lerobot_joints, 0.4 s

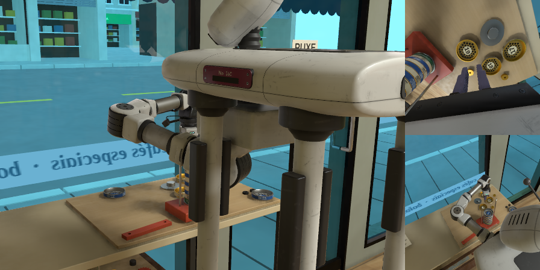R joints -28 102 85 99 76 93 40, 709 -195 155, -1 0 -100, 93 -37 -1, 20. Torso joints 690. Base. Camera -591 682 583, 79 -57 -21, -58 -81 1
{"j1.pos": -28.1, "j2.pos": 102.4, "j3.pos": 84.7, "j4.pos": 99.1, "j5.pos": 76.5, "j6.pos": 93.4, "j7.pos": 39.6, "grip.pos": 18, "t1.pos": 689.9, "forward.pos": 0.0, "left.pos": 0.0, "turn_left.pos": 0.0}

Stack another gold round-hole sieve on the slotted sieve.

{"j1.pos": -16.2, "j2.pos": 97.3, "j3.pos": 90.9, "j4.pos": 79.1, "j5.pos": 82.6, "j6.pos": 90.5, "j7.pos": 55.1, "grip.pos": 18, "t1.pos": 689.9, "forward.pos": 0.0, "left.pos": -0.2, "turn_left.pos": 0.0}
